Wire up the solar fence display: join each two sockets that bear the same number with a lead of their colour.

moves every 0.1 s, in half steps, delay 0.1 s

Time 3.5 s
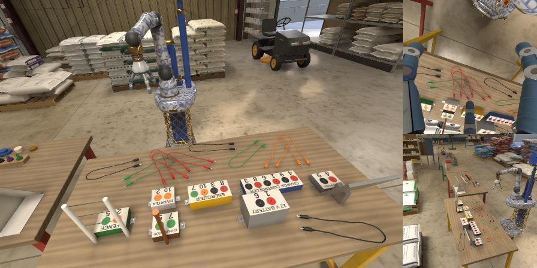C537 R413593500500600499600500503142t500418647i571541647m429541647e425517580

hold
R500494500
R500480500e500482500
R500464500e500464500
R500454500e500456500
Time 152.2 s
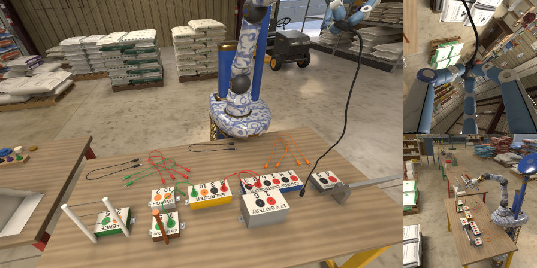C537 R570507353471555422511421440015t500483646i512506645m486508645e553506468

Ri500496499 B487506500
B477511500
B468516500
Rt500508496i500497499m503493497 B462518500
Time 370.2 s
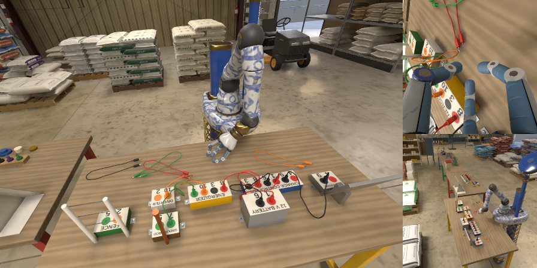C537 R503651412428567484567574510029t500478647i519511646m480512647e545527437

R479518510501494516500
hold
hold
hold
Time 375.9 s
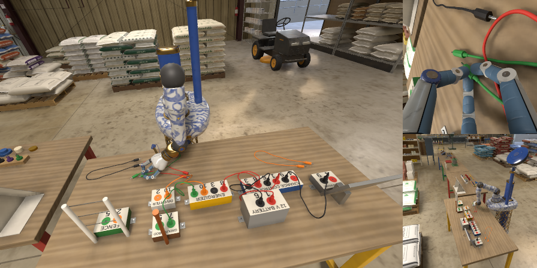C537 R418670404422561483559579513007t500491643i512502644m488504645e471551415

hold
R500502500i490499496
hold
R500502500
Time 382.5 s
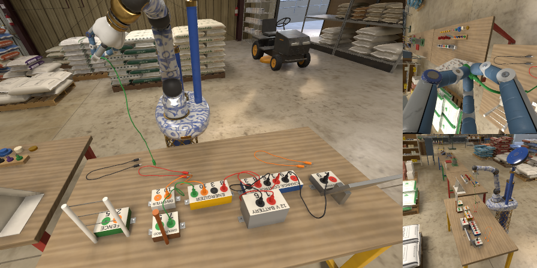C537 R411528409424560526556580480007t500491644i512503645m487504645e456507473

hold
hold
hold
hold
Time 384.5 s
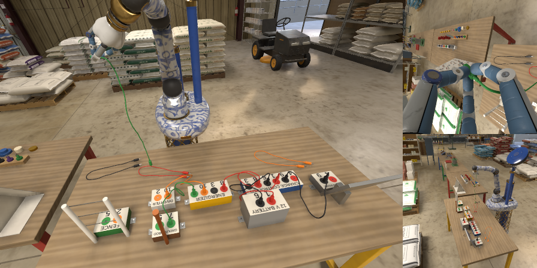C537 R411528409424560526556580480007t500491644i512503645m487504645e456507473

hold
hold
hold
hold
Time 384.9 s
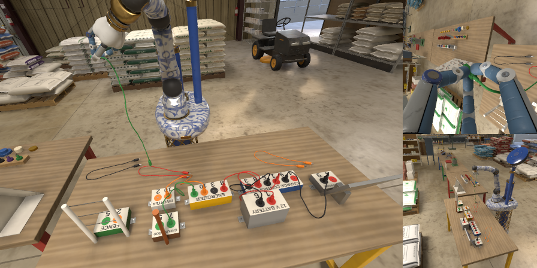C537 R411528409424560526556580480007t500491644i512503645m487504645e456507473

hold
hold
hold
R492500499500502498500
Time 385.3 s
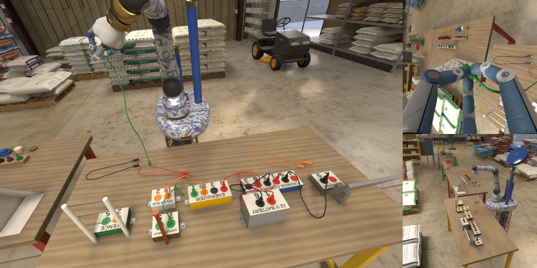C537 R411528409424560526556580480007t500491644i512503645m487504645e456507473

R482500499
R467502499500504500500
R455504499500506500500
R445504499500506500500
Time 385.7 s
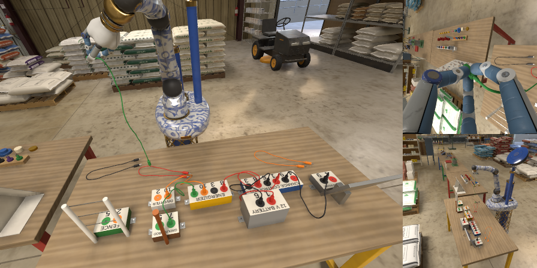C537 R406528409425560528556580479007t500491644i512503645m487504645e455507472

R441504500500506500500
R441504500500508500500
R441504500500508500500
R441504500500506500500
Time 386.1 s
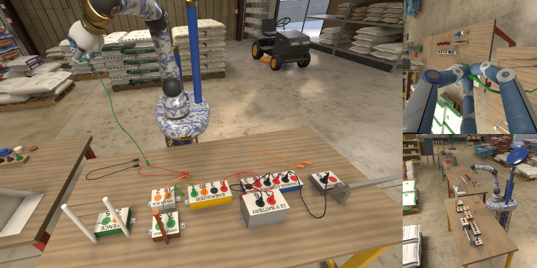C537 R394529409427560532555580476007t500491644i512503645m487504645e453508468

R441504500500506500500
R439504500498506502500
R439506498500506502500
R441504500500508500500
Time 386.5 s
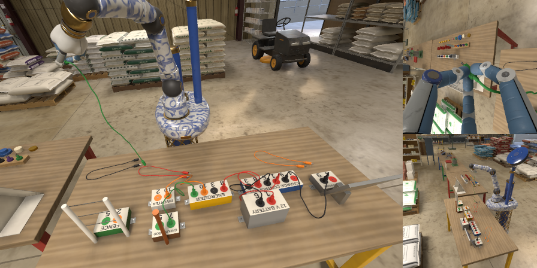C537 R381530409429560536554580473007t500491644i512503645m487504645e450509463

R443506498500506500500
R449510497500504502500
R459514495
R483526485498498500500
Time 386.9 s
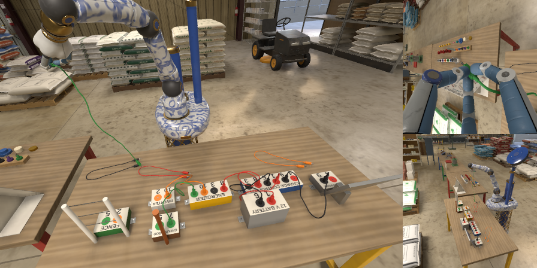C537 R369532408430560539552580471007t500491644i512503645m487504645e446512457

R510542476498494500500
R535556468500488500500
R551564465500484500500
R556568462500482500500
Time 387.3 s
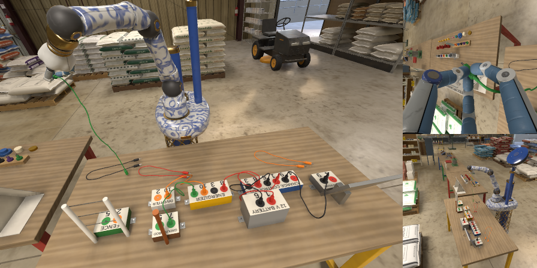C537 R372542403428560535554580474007t500491644i512503645m487504645e447512456

R556568460500482498500
R558568458497486494500
R559570455492488491500
R561572451489494482500
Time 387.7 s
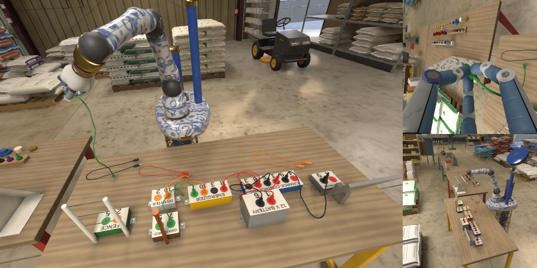C537 R385557394425562526558579479007t500491644i512503645m487504645e451511457

R562574449483498470500
R563576443479502461500
R565576440476506455500
R565578438478508453500
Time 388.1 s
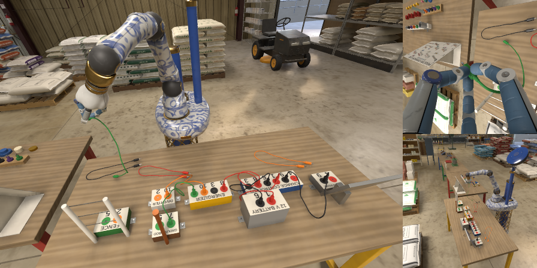C537 R399574382441579516574561471007t500491644i512503645m487504645e451513452

R565580438478508453500
R565580438478508453500
R565578440478508453500
R563578439478510453500
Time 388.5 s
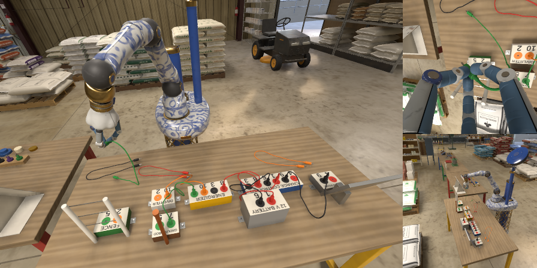C537 R414592368471596506586529458007t500491644i512503645m487504645e448518444

R565580438479510451500
R565580438479510451500
R563580439479510451500
R563580439481508450500
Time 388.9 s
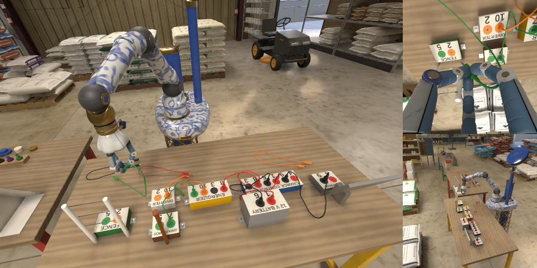C537 R429609355505600493586492450007t500491644i512502645m487504645e443523437

R563582439484508452500
R563580439484510452500e442560459
R559578441484510454500
R547574452487508460500m511497495
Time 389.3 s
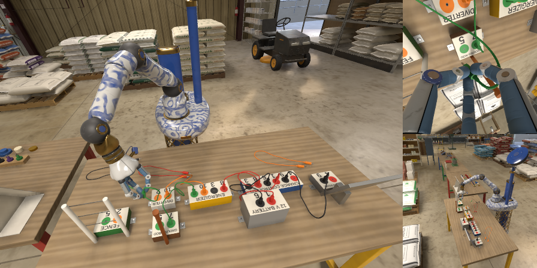C537 R444627342537591482574459447007t500491644i512502645m487504645e433534428

R534570464491504469500
R521562478493502483500
R507556491495502493500
R502550498t500502499
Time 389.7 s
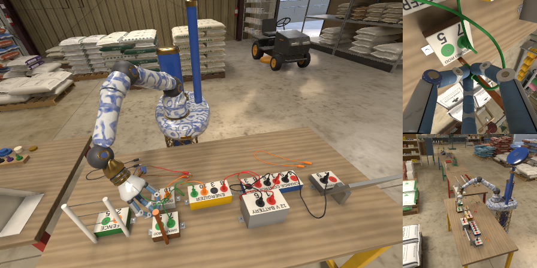C537 R452641335552582476564444448007t500491644i512502645m488504645e425548421

R498542498i490498496
R498532500
R500520500
R500510500
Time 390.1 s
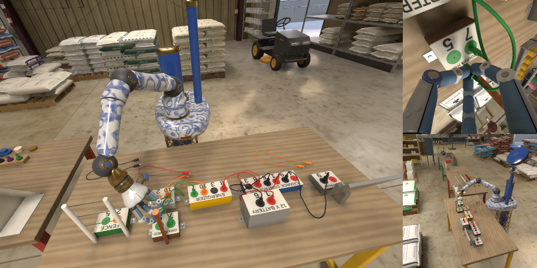C537 R452650335553581475563443448007t500491644i512502645m488504645e423554419

R500502500
hold
hold
Ri489498495
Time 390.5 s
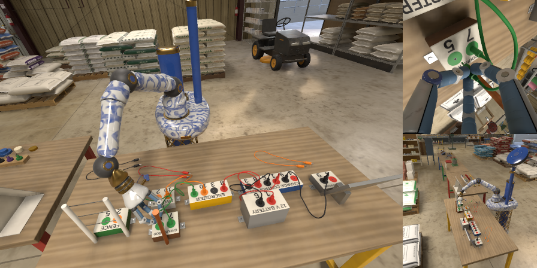C537 R452650335553581475563443448007t500491644i512502645m488504645e423554418

hold
R498506500
R496512499
R494516499t500503499
R494516499
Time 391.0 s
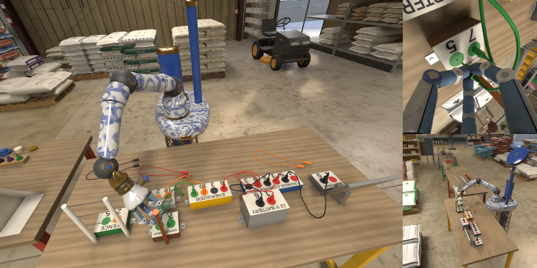C537 R451652335553581475563443448007t500491644i512502645m488504646e422555418

R496512499
R498510500
R500510500
R502510500
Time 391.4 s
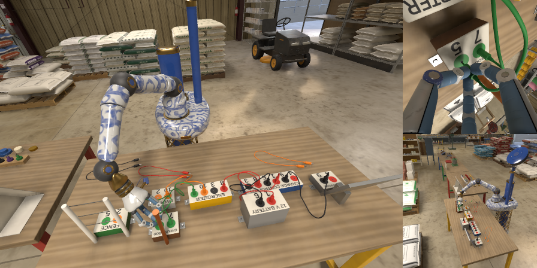C537 R450655335553581475563443448007t500492644i512503645m487504646e422557417

hold
R500502500
hold
hold
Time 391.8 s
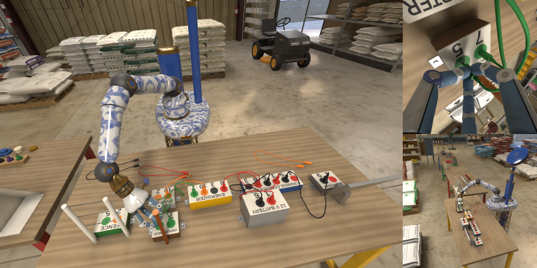C537 R450656335553581475563443448006t500492644i512503645m487504646e422558417

R500504500
R500508500m512497495
hold
hold
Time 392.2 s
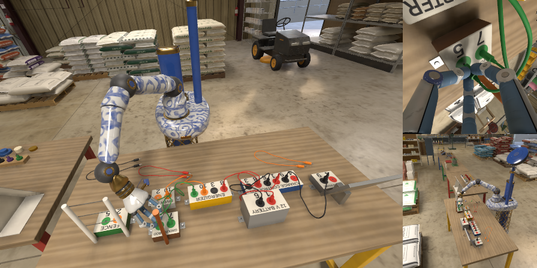C537 R450657335553581475563443448006t500492644i512503645m488504646e421559417

Rm512496494
hold
Rt500501499i492498496m509497495
Ri497499499m503499499
R500500500t500499500i501500500m499500500
R500498500i501501500m499501500
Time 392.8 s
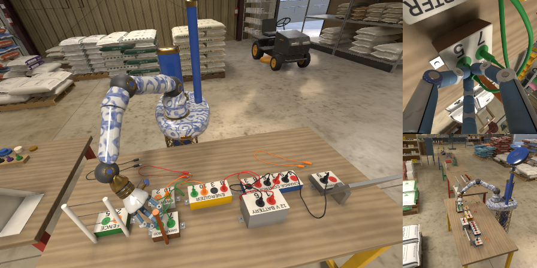C537 R450657335553581475563443448007t500492644i513503645m487505646e421559417

R500498500500500502500t500498501i501501500m499501500
R502496500502496514500t500497500i502502500m498501500
R506492499507494527500t500493501i505504500m496503500
R508488499510492537500t500492501i504505500m496504500
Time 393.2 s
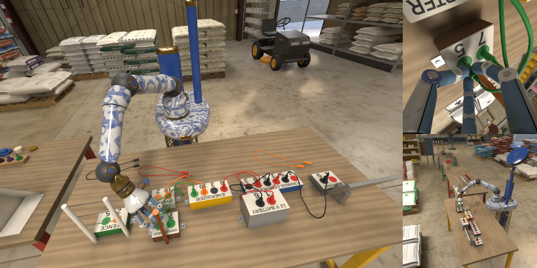C537 R450656335548585477568448448012t500489644i515504645m485506646e423558416

R508486499511490543500t500492502i503505501
R508486497514490546500m499503500
R508486497516490546500t500497501i500502501
R508488497513490542500i500502501
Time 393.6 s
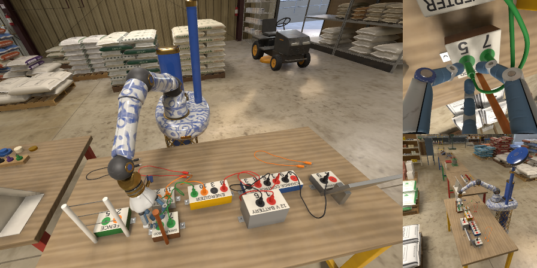C537 R451654334521597488583476450024t500481646i518509646m482510646e440553413

R506492499512490534500
R504494499508494521500
Ri500501500
hold
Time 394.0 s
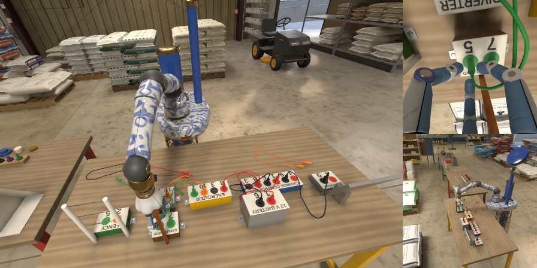C537 R452652334502600495589496454025t500480646i518510647m482510646e453555411

hold
R502498498t500502500i497499499m502499500
R503498495t500504501i495497500m504498501
R504498497t500504500
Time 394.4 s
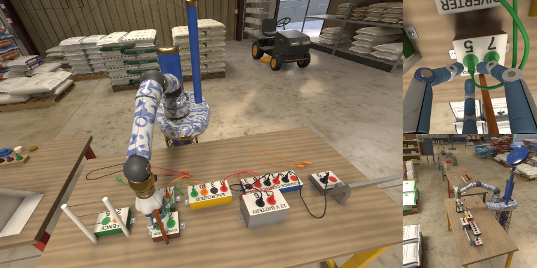C537 R452652334502600495589496454023t500481646i517510647m483510646e453555411

Rt500505500i496498500m504497500
R500500500t500505500i495497500m505497500
R500504500t500505500i495497500m505497500
R500510500t500505500i495497500m505497500
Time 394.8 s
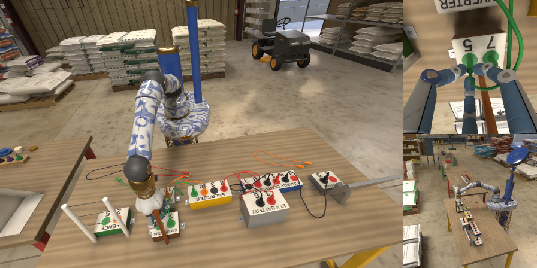C537 R452652334502600495589496454011t500487647i512506647m488507647e454555411

R500514500t500505500i495497500m506497500
R500516500t500505500i499500500m502499499
R500520500t500506497i491496495m510495495
R500526500t500507497i490495495m510494495
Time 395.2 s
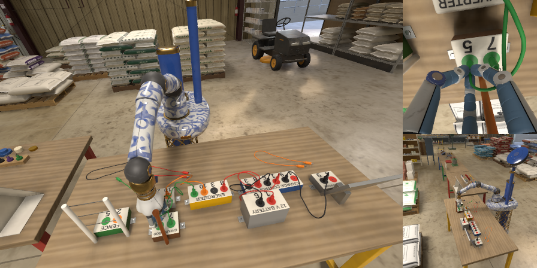C537 R452654334502600495589496454004t500491647i509505647m491506648e454556411

R500526500t500506497m510494495
R500524500
R500522500
R500508500
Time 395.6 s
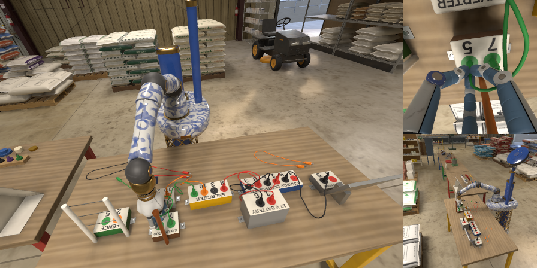C537 R452655334502600494589496454003t500491647i509504647m491505647e453557410

R500496500
R500494500
hold
Rt500507496i490495494m510494494
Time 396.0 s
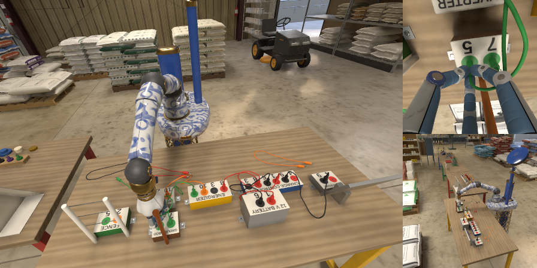C537 R452654334502600495589496454003t500491647i508504647m491505648e453557410

Rt500508496i489494494m512493493
Ri488494493
Rt500503497i494497495m507496495
Rt500493499i504503498m497502498
Rt500487500i510507500m490506499
Rt500487501i511508501m489506500
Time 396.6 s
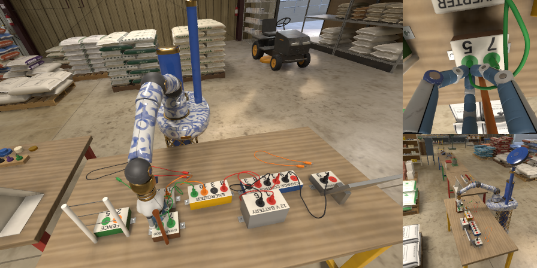C537 R452654334502600495589496454007t500488646i510504645m490506646e453557410

Rt500492501i511507501
Rt500498500i508505500m496502500
hold
hold
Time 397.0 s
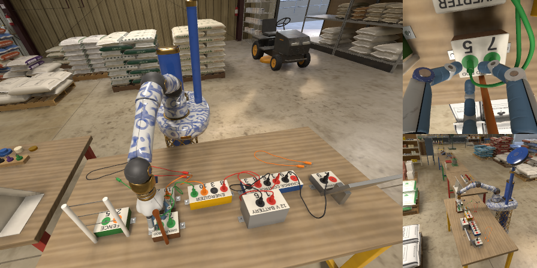C537 R452654334502600495589496454029t500478647i521512646m481511646e453556411

Ri502502501
R500498500i501501501
R500490500i500500501
R500480500i499500500
